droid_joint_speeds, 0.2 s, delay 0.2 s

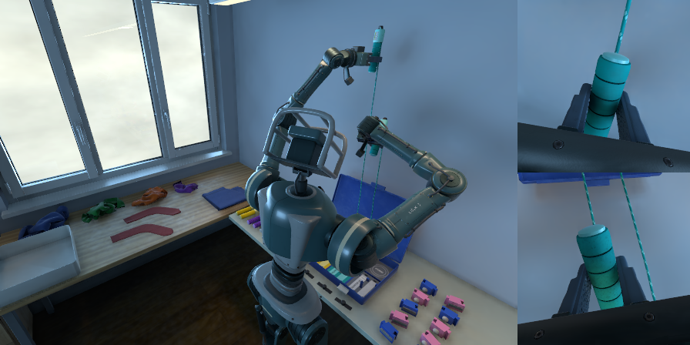R joints 121 19 -73 99 72 -89 65, 484 10 681, 80 22 -56, -27 96 -1, 30. L joints 143 17 -76 48 77 -64 26, 547 118 1005, 97 -25 -5, 25 97 -1, 30. Torso joints 501. Base. Camera -538 -521 1064, 54 72 -44, 79 -61 -1

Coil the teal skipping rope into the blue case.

[-0.19, 0.05, -0.05, 0.20, 0.01, -0.02, 0.14, 1.00, 0.01, -0.05, 0.00, -0.05, -0.01, 0.00, 0.00, 0.99, 0.000, 0.000, 0.000, 0.00]
